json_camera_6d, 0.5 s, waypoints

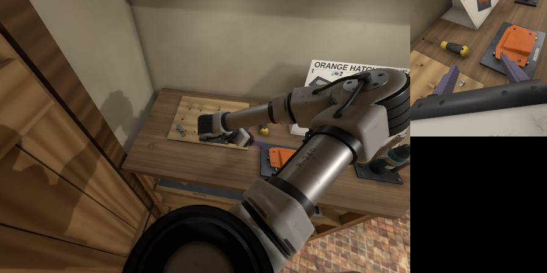R 184 -8 695, 78 11 62, 42 64 -64, 83. Base. Camera 640, 0 -61 -79
{"arm": {"position": [0.184, -0.008, 0.695], "rotation": [0.466, -0.761, -0.452, 0.425, 0.640, -0.640], "gripper": 0.083}, "base": [0.000, 0.000, 0.000]}

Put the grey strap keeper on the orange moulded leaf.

{"arm": {"position": [0.058, -0.043, 0.719], "rotation": [0.174, -0.967, -0.187, 0.945, 0.217, -0.244], "gripper": 0.024}, "base": [0.000, 0.000, 0.000]}
